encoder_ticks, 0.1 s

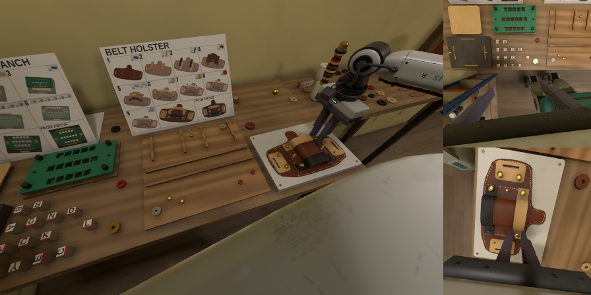R joints 70 94 -77 108 -91 83 -68, 344 -497 44, 0 0 -100, 99 -14 0, 21. L joints 142 68 -100 117 127 -114 56, 300 309 314, 0 0 -100, 0 -100 0, 128. Torso joints 368. Base. Head -25 52. Camera 138 -32 472, 56 -26 -79, -43 -90 0
2848,3115,1171,3277,1014,2995,1277,21,3669,2823,908,3381,3489,747,2680,128,368,0,0,2048,1759,2638

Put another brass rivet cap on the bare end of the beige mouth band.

2848,3115,1171,3277,1014,2996,1277,23,3669,2823,908,3381,3489,747,2680,128,368,0,0,2048,1761,2637
